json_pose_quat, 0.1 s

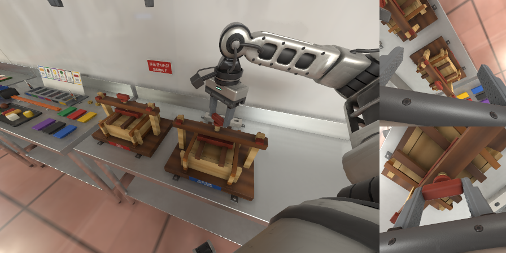R 376 -262 230, 0 0 -100, 99 14 0, 55. L 402 -38 504, 0 0 -100, 0 100 0, 110. Base. Head -25 42. Camera 116 -35 490, 67 -32 -67, -42 -91 0
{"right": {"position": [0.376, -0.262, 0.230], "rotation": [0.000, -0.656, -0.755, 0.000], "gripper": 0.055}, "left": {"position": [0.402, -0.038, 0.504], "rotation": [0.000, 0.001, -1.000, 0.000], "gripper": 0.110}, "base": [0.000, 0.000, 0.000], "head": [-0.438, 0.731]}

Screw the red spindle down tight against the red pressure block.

{"right": {"position": [0.376, -0.262, 0.229], "rotation": [0.000, -0.824, -0.567, 0.000], "gripper": 0.045}}
